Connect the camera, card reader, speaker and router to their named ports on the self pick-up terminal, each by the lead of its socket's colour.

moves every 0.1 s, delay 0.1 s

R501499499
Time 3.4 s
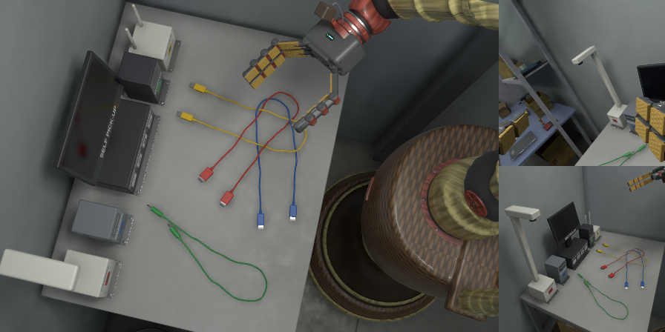C579 R507762325428518433445543572132e592667318

hold
R501502499e499504501
R501506499e499509501
R501511499e499513501
R501514499e499516501
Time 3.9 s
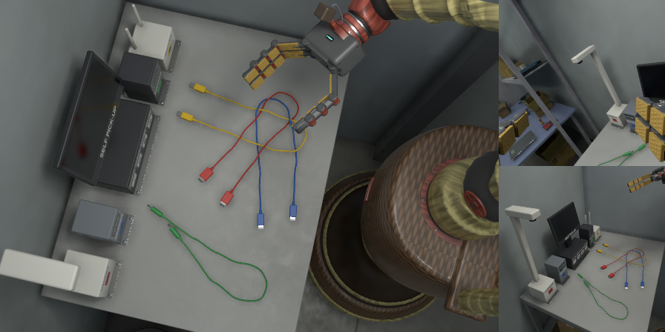C579 R507764325428519433445543572132e592668318

R502518499e499519501
R502521499e498522502
R501524499e497523504
R501524499e497523504
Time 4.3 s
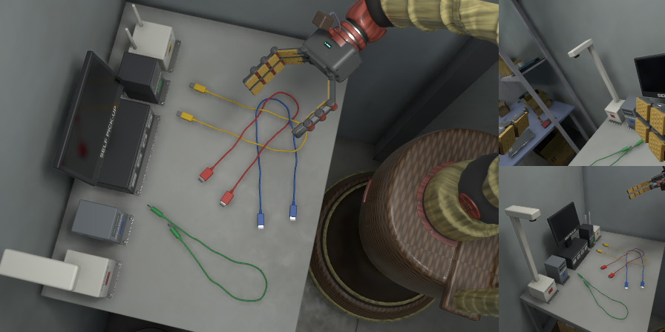C579 R507772325428518433445543572132e592676318

R501522499e498523503
R501520499e499522501
R501519499e499521501
R501519499e499521501
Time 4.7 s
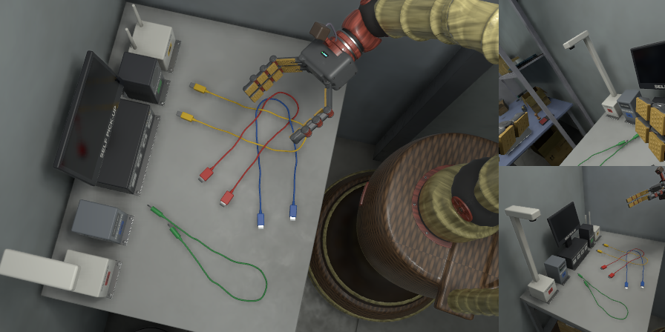C579 R507782325428518433445543572132e591686319

R501518500e499521500
R501519500e499522501
R501520499e499522502
R501520499e499521501
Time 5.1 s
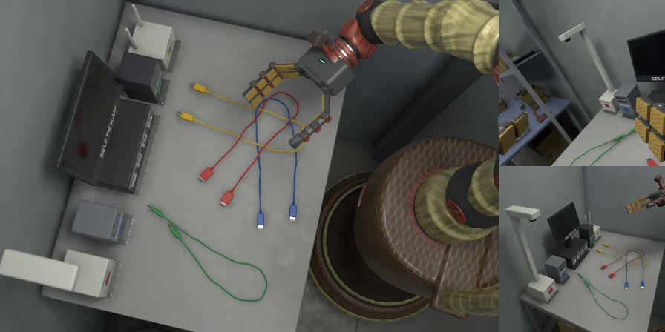C579 R507792325428518433445543572132e591697319

R501518499e499521500
R501519499e499521501
R501520499e498521502
R501519499e498521502
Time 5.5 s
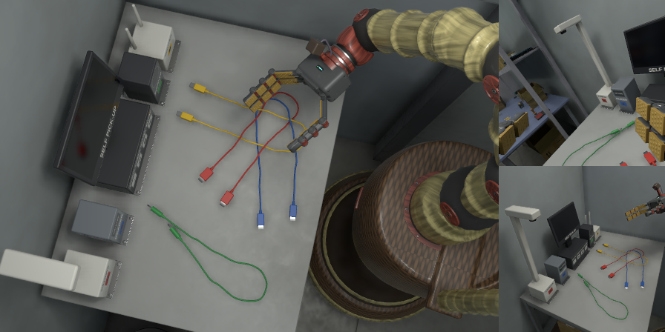C579 R507800325428518433445543572132e591704319

R501518500e499520501
R501518499e499520501
R501518499e499520501
R501518499e499520501
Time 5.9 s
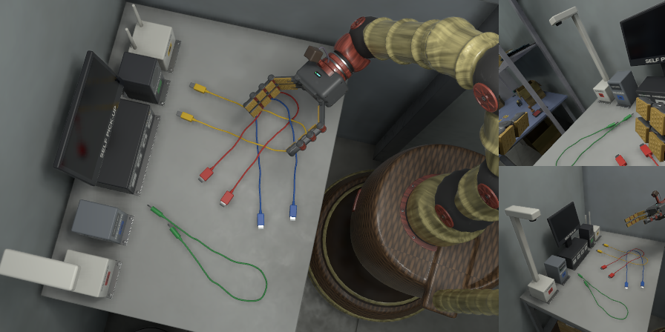C579 R507809325428518433445543572132e591712319

R501518499e499520500
R501517499e500520500
R501518499e499520501
R501518500e499520501
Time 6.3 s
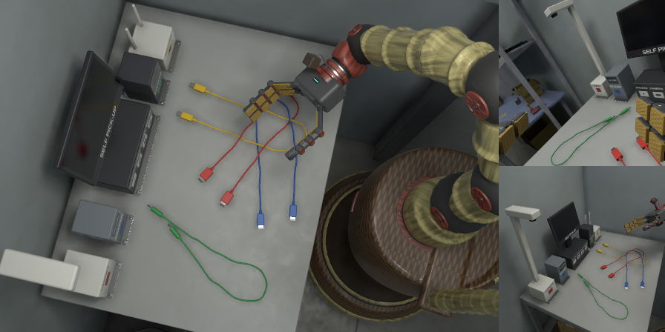C579 R507818325428518433445543572132e591723319

R501518500e499520501
R501518499e499520501
R501518499e499520501
R501519499e499520501
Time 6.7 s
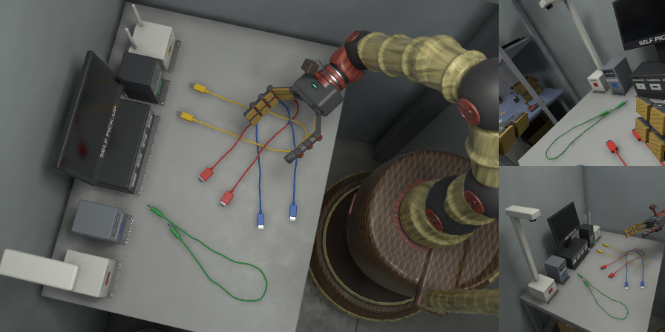C579 R507826325428518433445543572132e591731319

R501518499e499520501
R501517499e499520501
R501517500e499520501
R501517500e499520500
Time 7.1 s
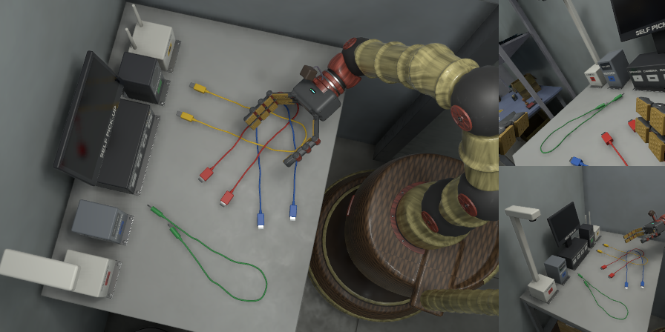C579 R507834325428518433445543572132e591738319

R501516499e500519500
R501514499e500518498
R501511499e501516497
R501507499e501511498
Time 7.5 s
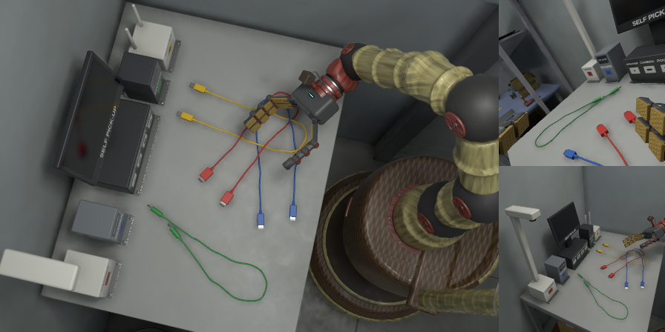C579 R507841325428518433445543572132e591746319

hold
hold
R493501500503503500460
R484504500505505499460
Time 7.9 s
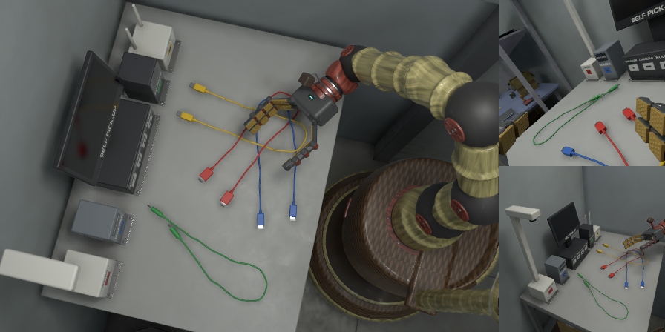C579 R507843325428518433445543572132e592748318

R473504495508508497460
R463504489511510495500
R456504483512512493500
R452504481513513492460
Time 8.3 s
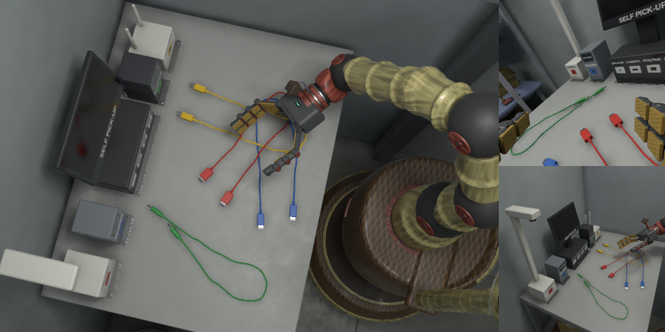C579 R493845322422530446456535583124e594746307

R453504485513514492460
R456503490512514492460
R463503501511515492460
R471503512510516493460
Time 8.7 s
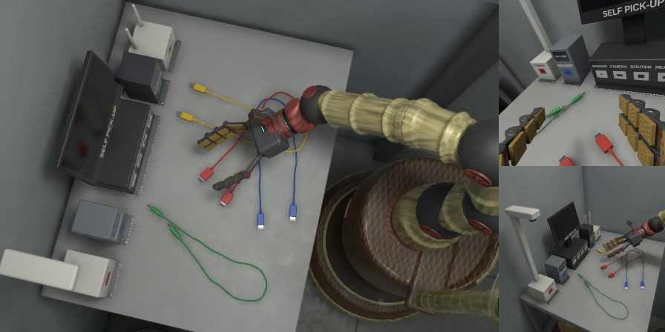C579 R475847316418545465474525593094e595744300

R482504525510517494460
R490504536509517495460
R499504547508517496467
R505504554508516497500
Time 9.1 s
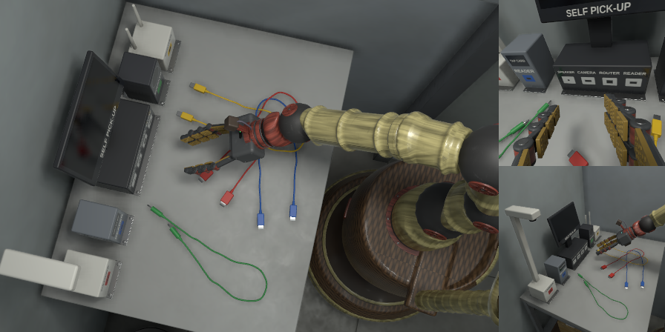C579 R465849325417556491498513599057e595744298

R510505557508515497500
R513506557507514497500
R513510556506514497500
R512515554506514498500
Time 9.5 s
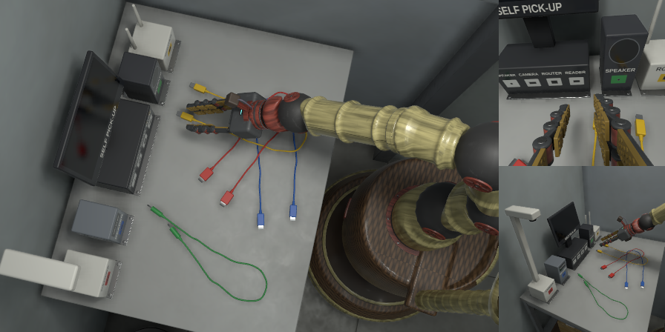C579 R468852351421559517522501598033e593747301

R511520545506512497500
R509523533505509497500
R506521520503506498500
R504518510501504499500
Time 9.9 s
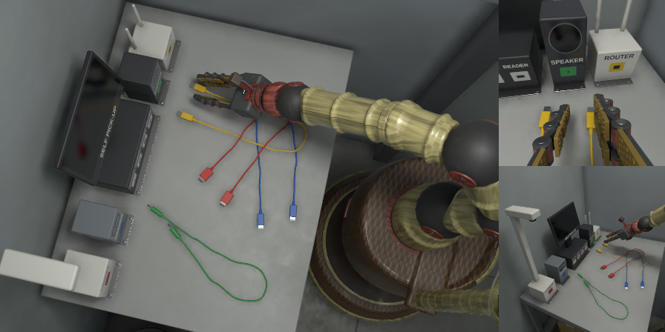C579 R470860367426560531535494594033e592754302

R503510504
R502503501501501500500
hold
hold
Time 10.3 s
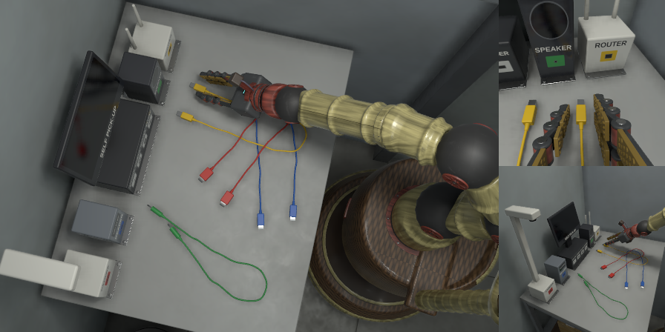C579 R471866369428560535538493592033e592761302

R501499500500500500493
R500501501
R499502501
R499503501
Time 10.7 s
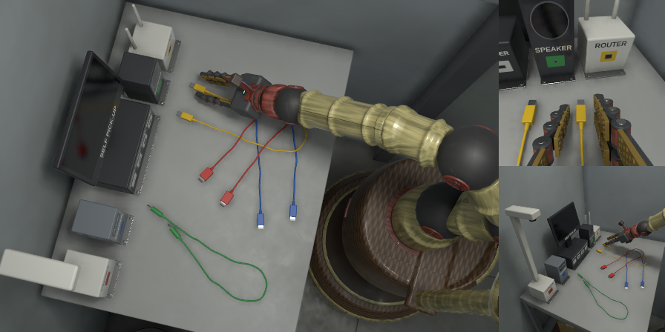C579 R471866369428560535538493592032e591761303

R499503500500501501500
R499503500e500512499
R500503500
R500503501
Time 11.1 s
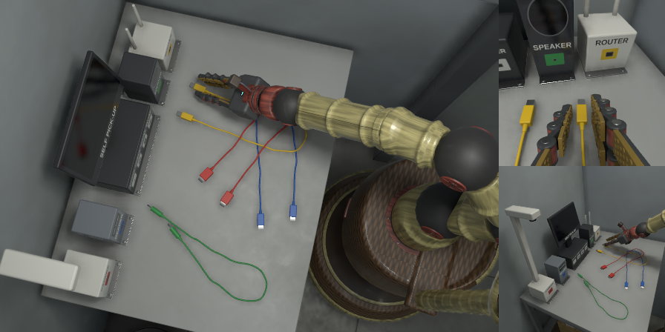C579 R470868369428559535539493592026e592764302

R500503501
R501503500
R501502500
R501501500
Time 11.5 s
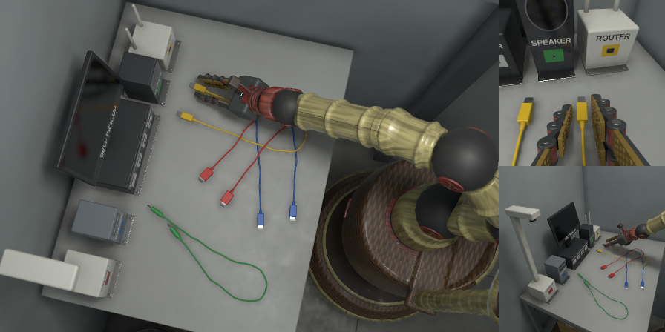C579 R470870370428559535539493592026e591766302

R501502500
R501503500
R501499500
hold
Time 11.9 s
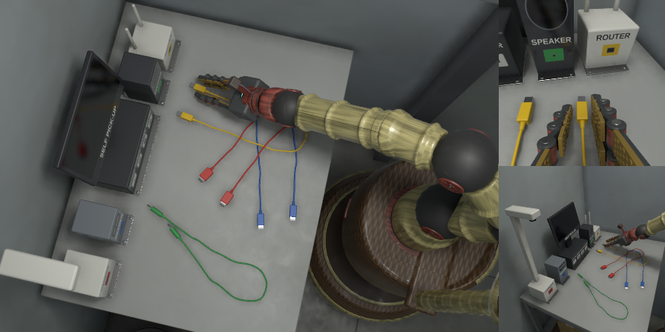C579 R470870370427559536539493592026e591767302

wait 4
R501499500500500500474
hold
hold
hold
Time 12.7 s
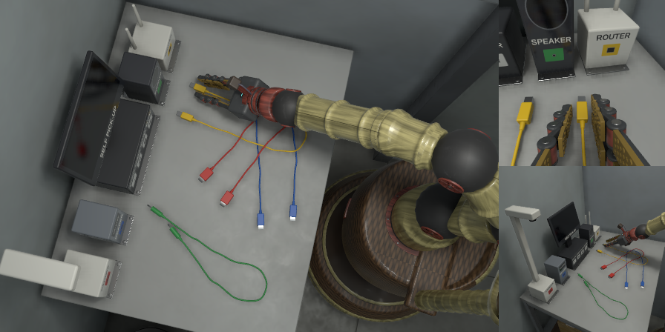C579 R470870370428559536539493592026e591767302

R501499500
hold
hold
hold
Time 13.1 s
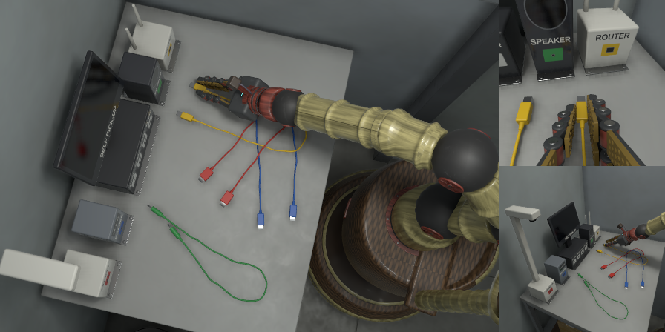C579 R470870370428559536539493592015e591767302

hold
hold
R501492500
R501483500
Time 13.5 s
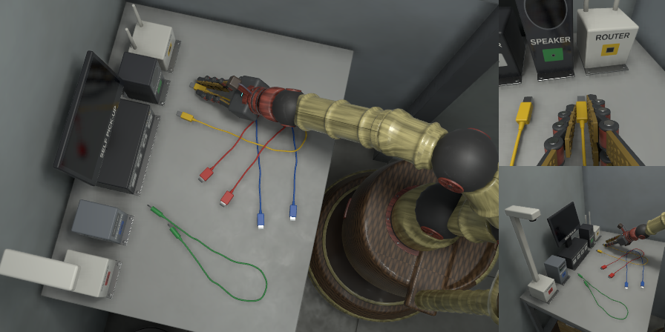C579 R470870370428559536539493592015e591767302

R501472502500499501500
R501468505500498502500
R500468515502495505500
R499472525503493508500
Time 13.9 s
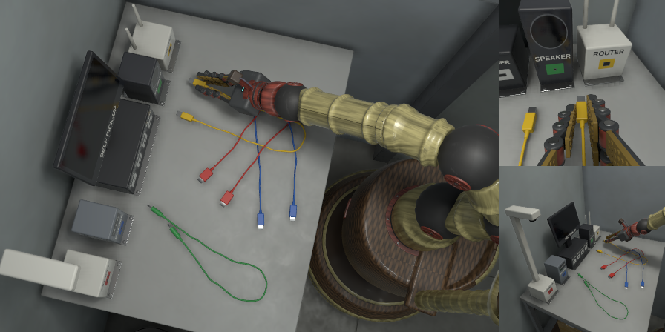C579 R470861371426558535538493592015e592758302

R498482532501492504500e489494520
R496491535499492499500
R493501532499493495500e479501529
R488513524499495495500
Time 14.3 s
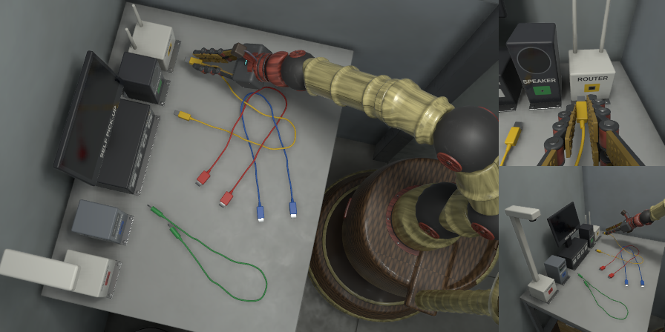C579 R469853383420554526527493596014e587753310

R486516515500498497500
R487514507501499498500
R492509502
R498503500
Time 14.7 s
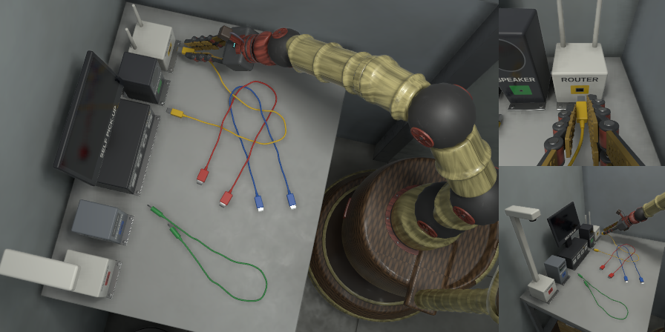C579 R462861391423560522522493597014e578757320

R501499499
hold
hold
hold
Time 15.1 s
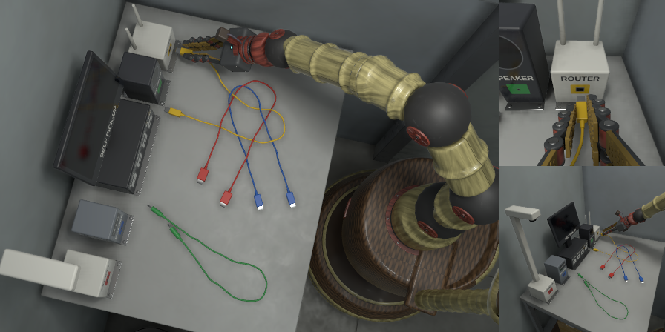C579 R462861391423560522522492597014e578757320

hold
R501497499
hold
R501497499
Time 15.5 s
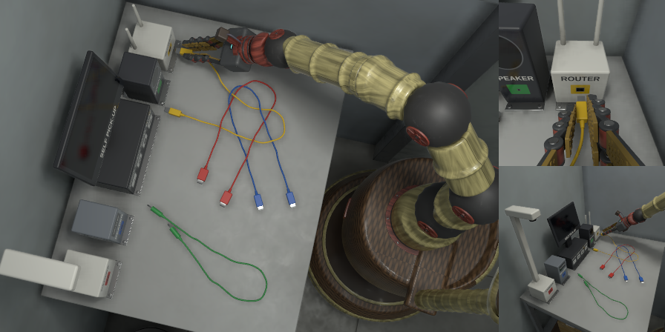C579 R462861391423560522522492597014e578757319

hold
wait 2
R499499500
R497499500
R496499500
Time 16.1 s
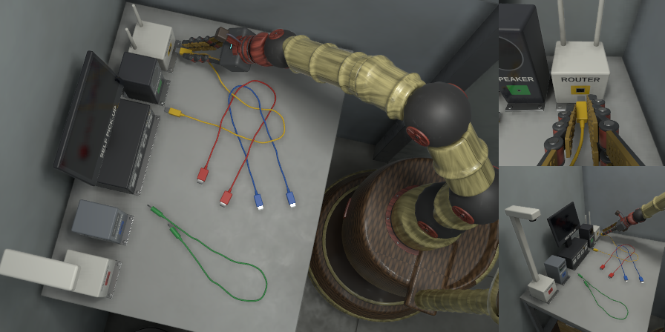C579 R462861391423560522522492597014e578757320

R496498500
R496498500
R496498500
R496498501
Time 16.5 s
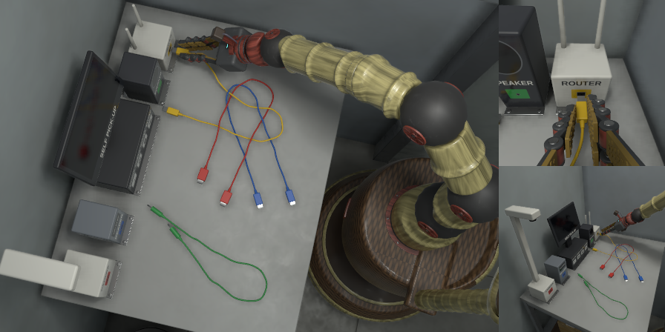C579 R459861391423560522522492597014e576758320

R496498501
R495498500
R495498500
R495498500
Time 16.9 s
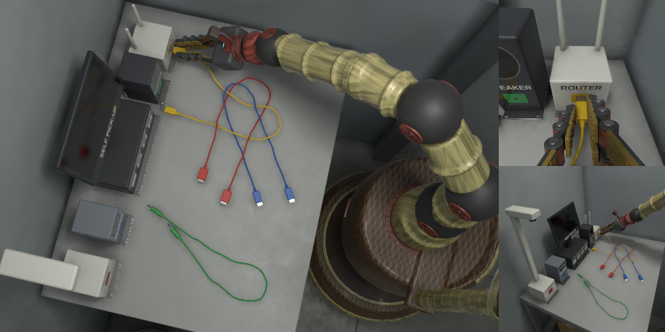C579 R457861391423560522522492597014e575758321

R494498501
R493498501
R492498501
R491498502
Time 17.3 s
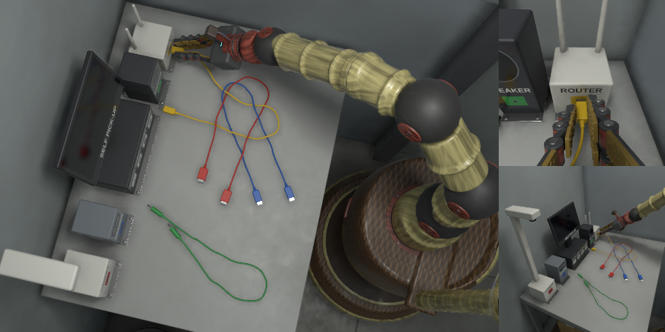C579 R456861392423560522522492597014e574758322

R489498502
R489498502
R489497502
R486498503
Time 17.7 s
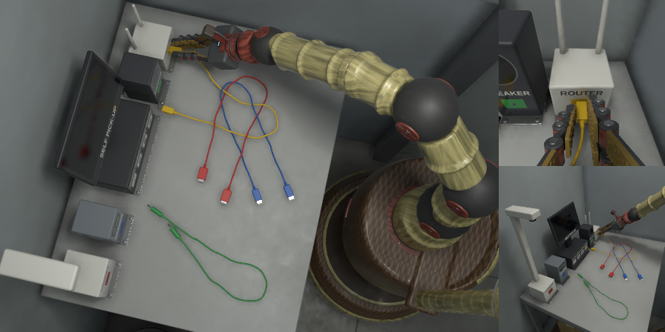C579 R455861392424561522522492597014e572758322

R484498503
R499499500500500501500
R499499500501500502500
hold
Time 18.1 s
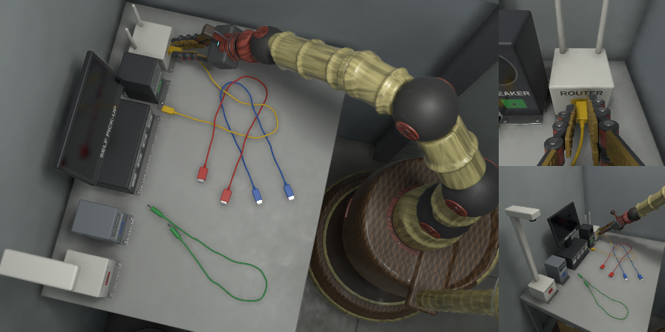C579 R455861392424561522522492597014e573758322

hold
hold
hold
R500497499500499502500
R502497499
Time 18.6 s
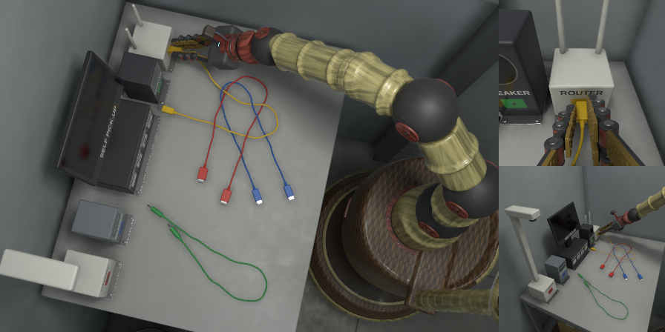C579 R455861392424560523522492597014e573758322

hold
hold
hold
R502497498500500500518
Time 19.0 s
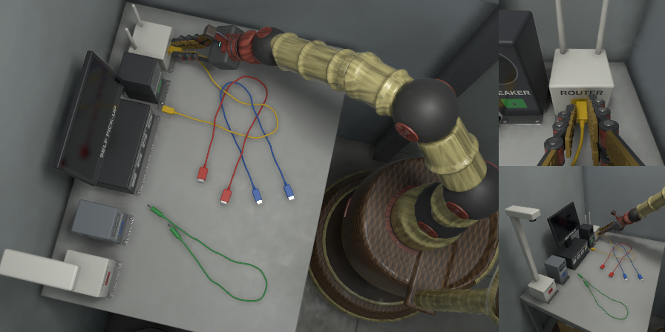C579 R455861392423560522522493597014e574759322

hold
hold
hold
hold
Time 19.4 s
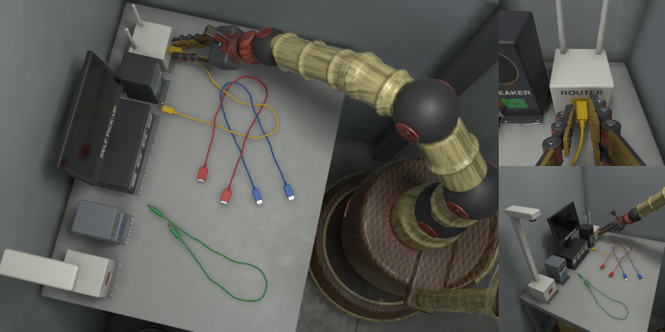C579 R456861392423560522522493597021e574758321

hold
R500499500
hold
R503494498
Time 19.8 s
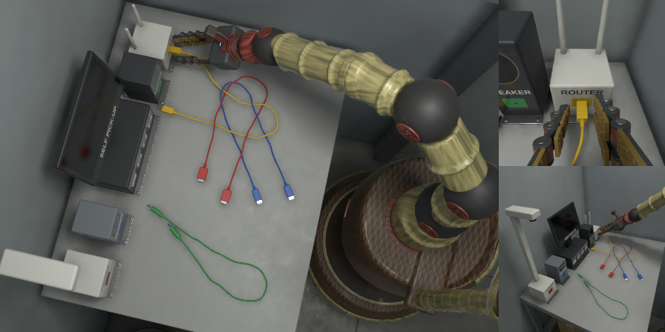C579 R456861392423560522522493597033e574758322

R507486497
R510477492501501502500
R512473483501501503500
R508476471501501505500
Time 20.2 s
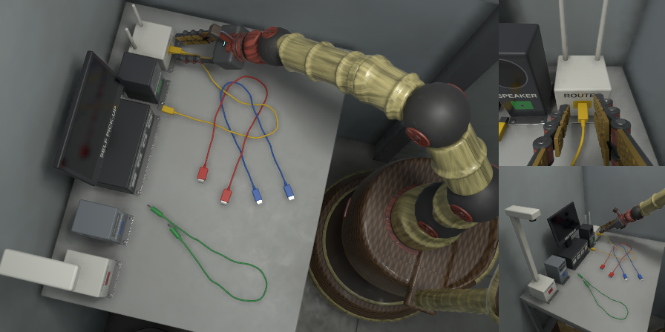C579 R459853388422557523523492597033e580755316

R499487461502502507500
R492498456502503506500
R489503454500504502500
R488505455499504498500
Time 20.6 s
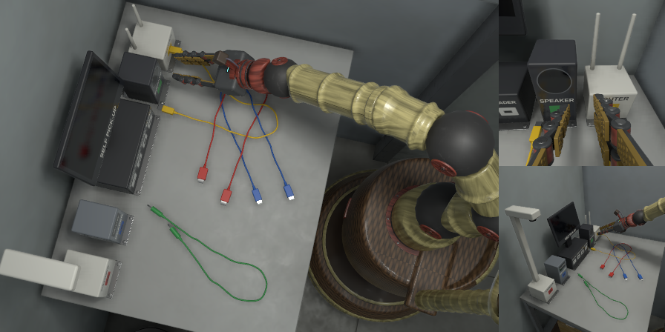C579 R458850373418551527527492596033e586757307

R488508456498503495500
R490515464498502494500
R494523477498502495500
R497526488
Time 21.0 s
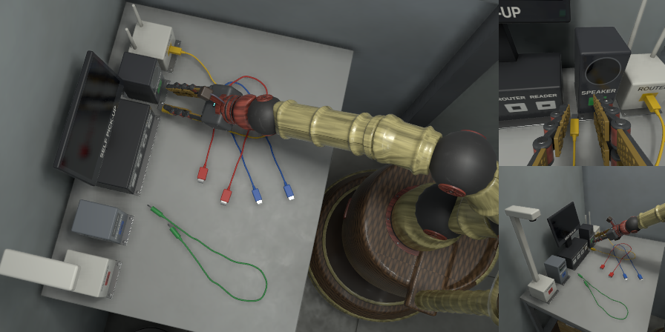C579 R453856356424557530531492595033e589763301

R500520495
R501512499
hold
hold
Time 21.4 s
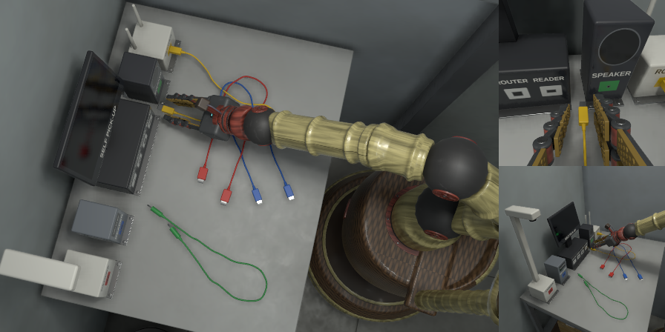C579 R452864354424558530532493594033e589772300

hold
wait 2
R502499501
hold
R502498501
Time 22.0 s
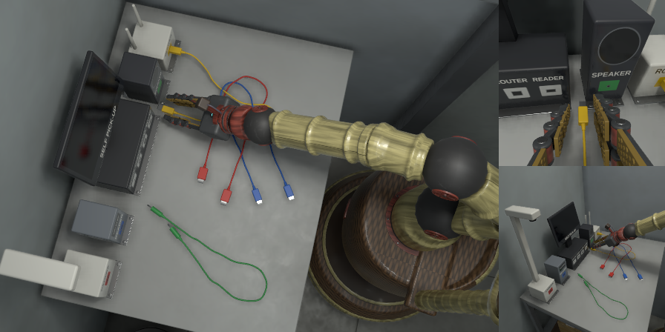C579 R452864354424558530532493595033e589772300

hold
hold
R501499501500500500493
R500500501
R499502501
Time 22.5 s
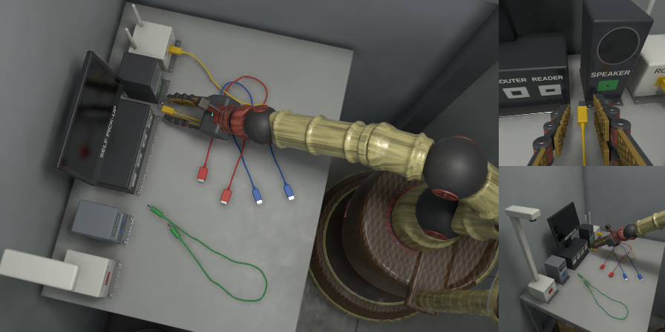C579 R452864354424558530532493595033e589772300

R499503501
R500504502
R500502502500500500500
R500503502
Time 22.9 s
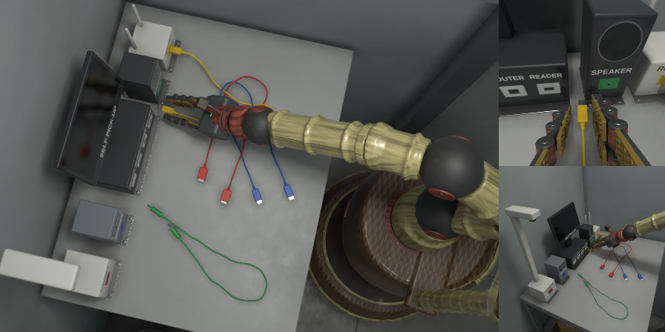C579 R451866355424558530532493595026e588773300

R500504501
R500504501
R500502501
R500503501
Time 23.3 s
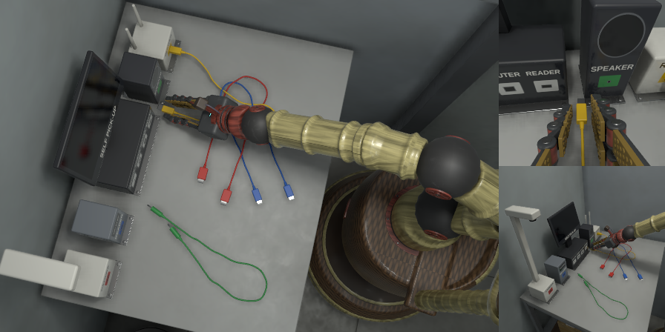C579 R451868355425558530532493595026e587775301

R501504500
R501502500
R501501500
R501501500
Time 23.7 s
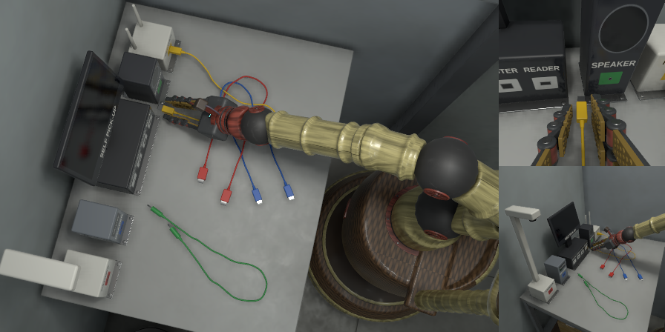C579 R451870355425558530532493595026e586777301

R501502500
R501504500
R501499500
hold
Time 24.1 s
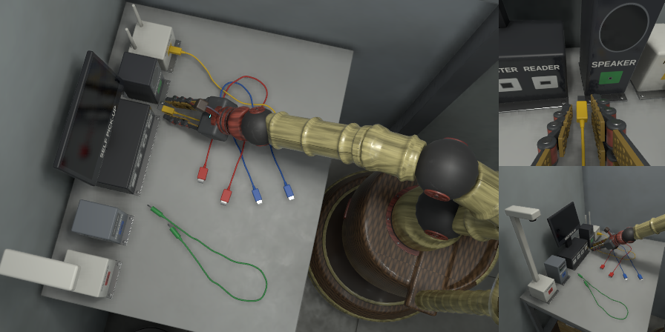C579 R451870355424558530532493595026e587778301

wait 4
R502499501500500500474
hold
hold
hold
